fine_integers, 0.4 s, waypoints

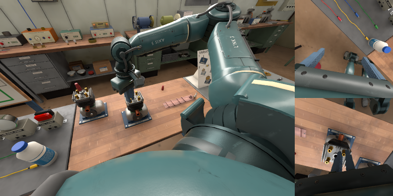R 385 -198 177, -1 0 -100, -20 98 0, 10. L 391 391 259, -1 0 -100, 21 -98 0, 110. Base. Head -40 45. Camera 92 -52 497, 54 -46 -71, -64 -77 0
38512,-19789,17715,3123,-31206,8,1043,39060,39093,25894,31241,3281,-108,11000,0,0,0,-6995,7851

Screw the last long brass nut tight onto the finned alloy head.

38539,-19808,17716,2076,-31292,5,648,39061,39094,25895,31241,3282,-108,11000,1,4,0,-6987,7851
